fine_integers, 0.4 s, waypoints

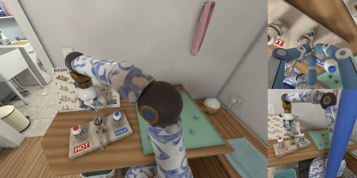R 400 295 164, 0 0 -100, 30 -95 0, 10, tips 0 -13 146, 12 7 146, -12 6 146. Base. Camera 25 139 570, 77 -11 -62, -14 -99 0
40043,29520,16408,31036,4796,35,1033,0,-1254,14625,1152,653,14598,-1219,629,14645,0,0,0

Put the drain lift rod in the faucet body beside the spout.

40046,29503,16116,31045,4798,55,1182,0,-1380,14632,1271,709,14603,-1337,696,14649,-15,6,-1
